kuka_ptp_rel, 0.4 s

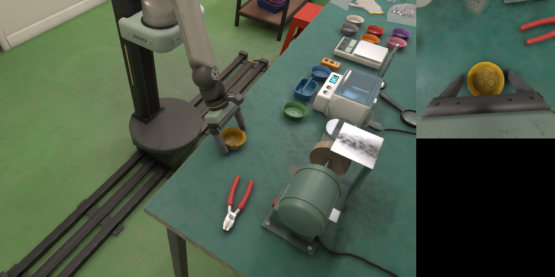R joints 44 49 11 100 55 12 -90, 582 -310 22, 50 0 -86, 0 -100 0, 104. Torso joints 477. Camera 853 -890 742, -35 56 -75, 83 56 3

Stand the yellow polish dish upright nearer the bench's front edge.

PTP_REL {A1 0.31, A2 -1.53, A3 -0.10, A4 1.22, A5 -0.22, A6 0.43, A7 0.22}
GRIP(103.5)
